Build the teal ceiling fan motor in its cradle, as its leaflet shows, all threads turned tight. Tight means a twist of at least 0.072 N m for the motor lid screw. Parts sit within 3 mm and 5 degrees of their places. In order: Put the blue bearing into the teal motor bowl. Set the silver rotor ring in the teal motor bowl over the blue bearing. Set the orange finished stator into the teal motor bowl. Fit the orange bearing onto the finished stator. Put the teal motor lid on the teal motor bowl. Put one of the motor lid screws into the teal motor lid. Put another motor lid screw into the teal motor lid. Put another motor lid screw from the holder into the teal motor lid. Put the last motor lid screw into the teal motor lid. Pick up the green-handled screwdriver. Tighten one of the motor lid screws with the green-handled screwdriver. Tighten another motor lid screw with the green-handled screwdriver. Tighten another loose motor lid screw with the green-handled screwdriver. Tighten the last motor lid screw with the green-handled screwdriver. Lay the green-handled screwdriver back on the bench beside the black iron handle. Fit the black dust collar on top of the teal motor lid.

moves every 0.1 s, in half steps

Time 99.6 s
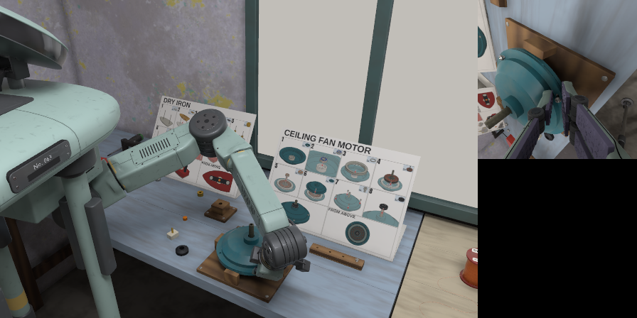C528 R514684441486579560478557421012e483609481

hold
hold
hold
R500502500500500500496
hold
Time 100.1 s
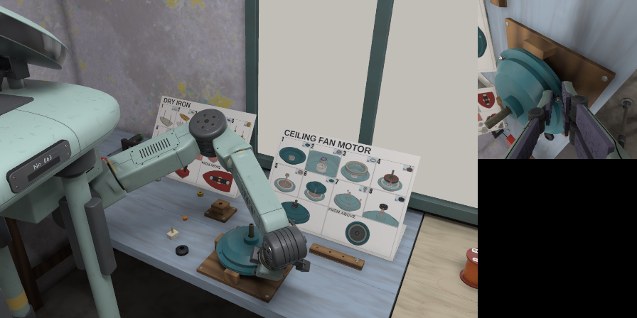C528 R514685441486579560478557421011e483610481

hold
hold
hold
R502500500500500500497
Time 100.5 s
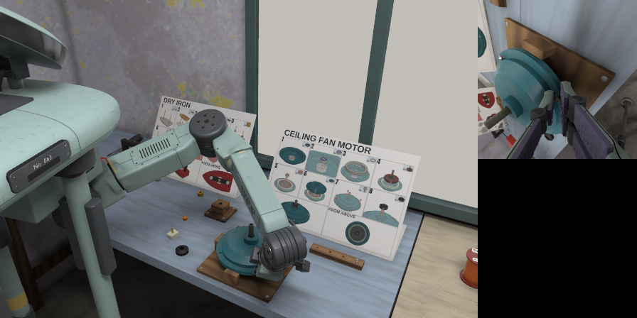C528 R514685441486579560478557421008e483610481

hold
hold
R500502502
R499506506500500500508
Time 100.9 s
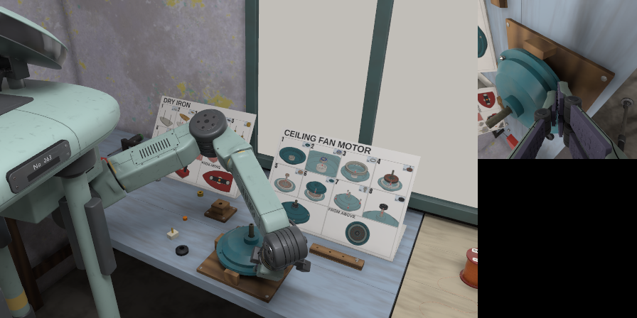C528 R514684441486579560478557421000e483609481

hold
R500504502
hold
hold
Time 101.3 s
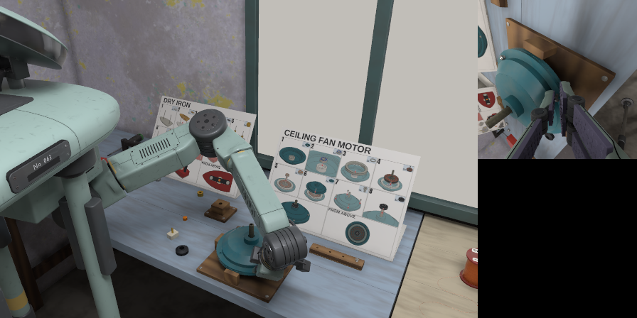C528 R514684441486578560478557421006e483609481

R500502500
R500500498
hold
hold
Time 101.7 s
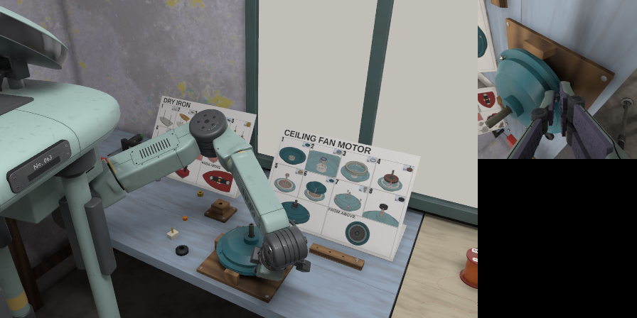C528 R514684441486578560478557421006e483609481

hold
hold
R500498498
R501494496
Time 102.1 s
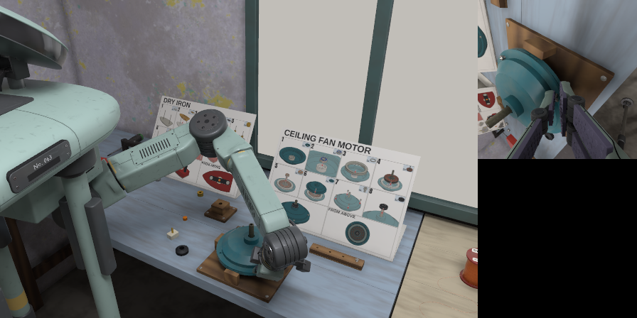C528 R514684441486579560478557421006e483609480

R501492494
R501492494500500500510
R501494496
R500496498
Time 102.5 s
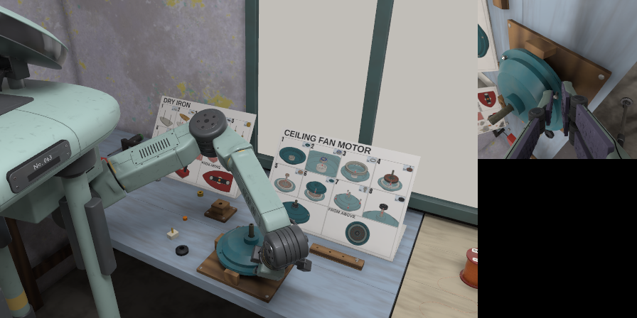C528 R515683440486579560478557421015e483609480

R500498498
hold
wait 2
R500490498497504503500
R501484494490510506500
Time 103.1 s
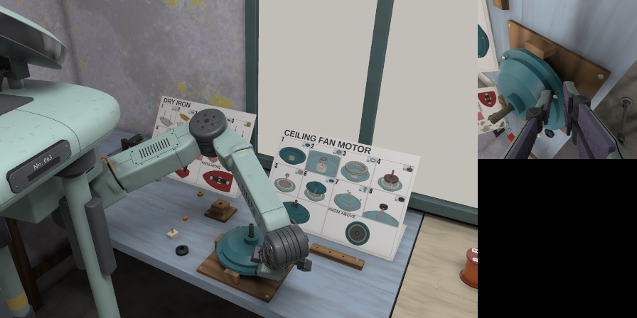C528 R515682439486579560477556421016e483609480

R501486496481520510500
R500494500474528514500
R497498503469536515500
R497498503465542516500
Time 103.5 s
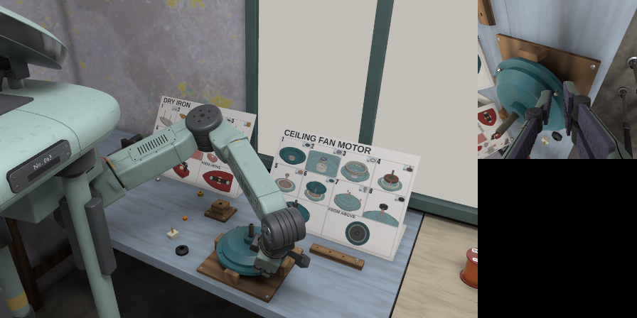C528 R515680439489587549458540419016e479608487

R497498503465544514500
R500498502466544512500
R500498502466546510500
R498500501465546508500
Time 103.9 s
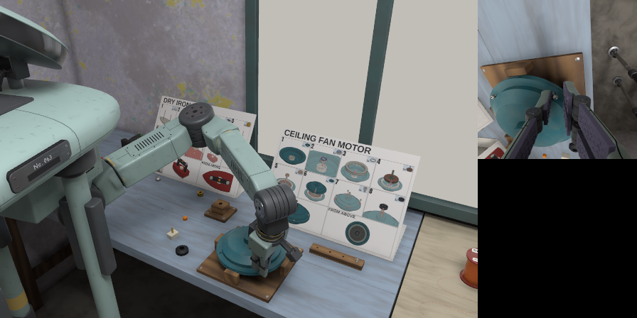C528 R514679439494596529431517430016e473612500

R497498503466546504500
R499498504469546500500
R500498502471544499500
R500500502476538498500
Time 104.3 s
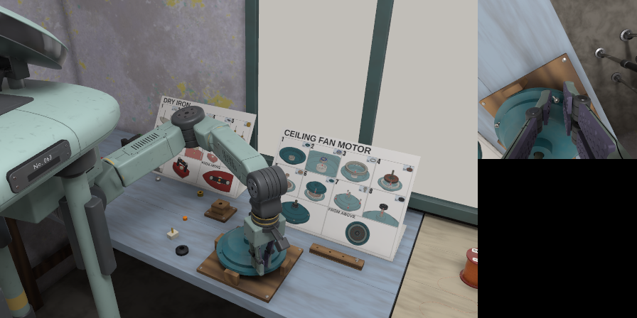C528 R514679440498600508412502453016e466618511

R498506501484526498500
R498514501492516500500
R500512498496506499500
hold
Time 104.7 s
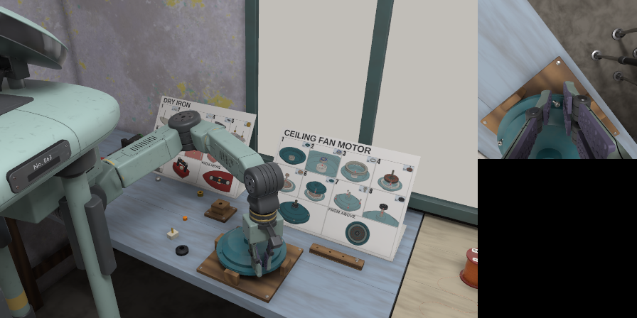C528 R514681440500600500406500466016e463623515

R500500500500500500500
hold
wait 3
R500506502
R499514504
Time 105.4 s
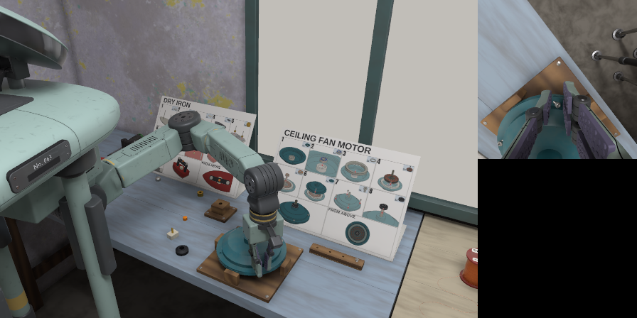C528 R514681440500600500406500466016e463623515

R500516502
R500512500
R500508500
R500506500
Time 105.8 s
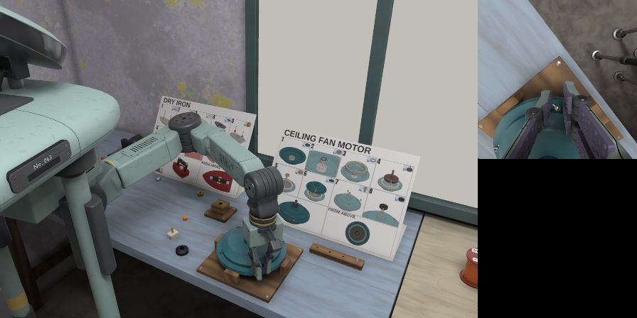C528 R513684440500600500406500466016e463624515

hold
R500502500
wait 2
R502500500
R504500501
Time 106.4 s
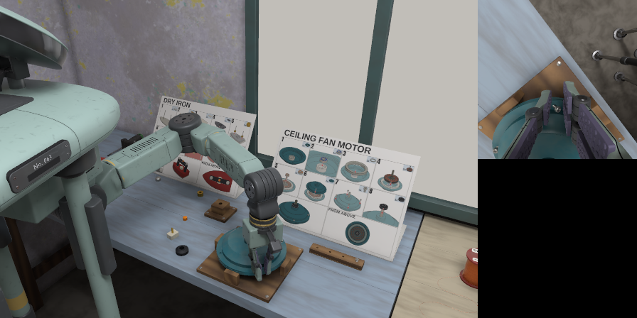C528 R514684441500600500406500466016e463624515

R504500501
R504500501
R504498501
hold
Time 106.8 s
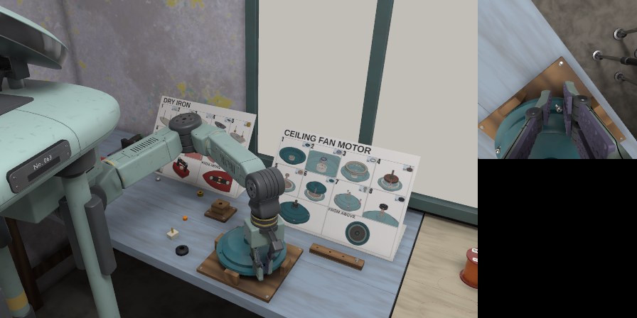C528 R515684441500600500406500466016e463624515

R502496500
R502498500
R502498500
hold
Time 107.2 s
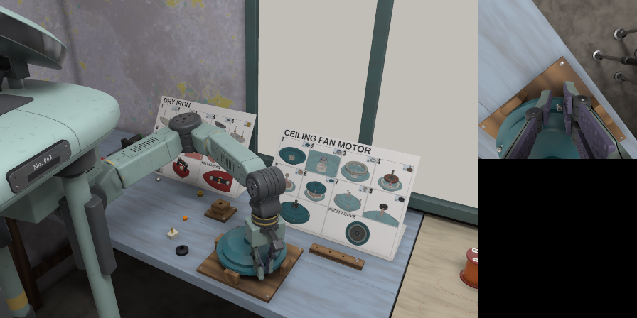C528 R515684441500600500406500466016e463624515

hold
hold
R502498500
R504498501
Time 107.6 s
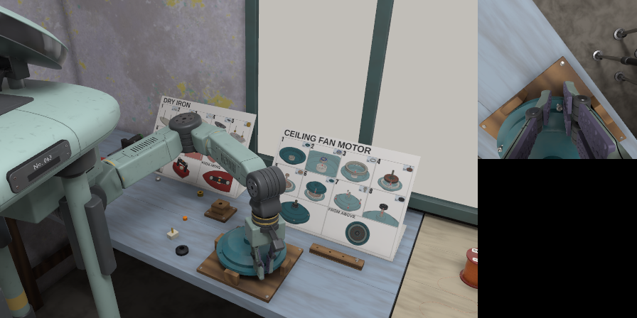C528 R515684441500600500406500466016e463624515

R504498501
hold
hold
R500494498
R497488497
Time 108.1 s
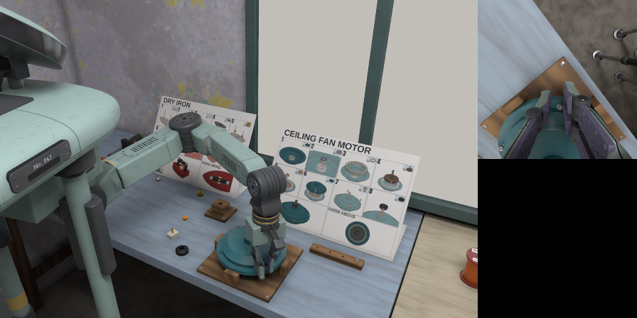C528 R515683441500600500406500466016e463624515

R497480497
R497480497
R500488498
R500496500
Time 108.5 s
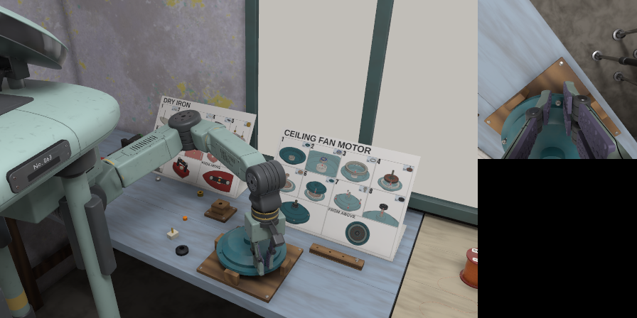C528 R515680440500600500406500466016e463622514

hold
hold
R500480500
R504462501500496500497
R521456505502478499500
